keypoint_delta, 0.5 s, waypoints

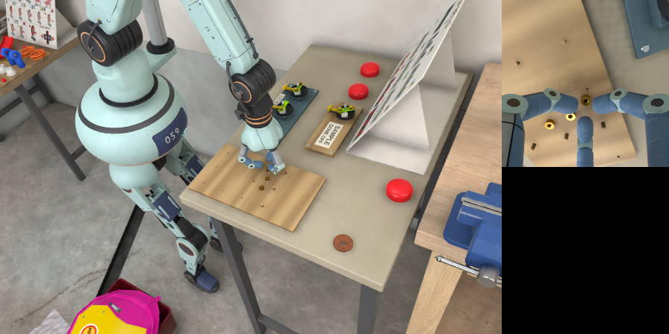R -73 727 688, -1 100 1, 100 0 9, 18, tips 0 -17 133, 15 9 133, -15 8 133. Base. Camera 744, -11 72 68, 99 16 0

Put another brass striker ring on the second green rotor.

R500519500496499500505499500t500500500i500500500m500500500
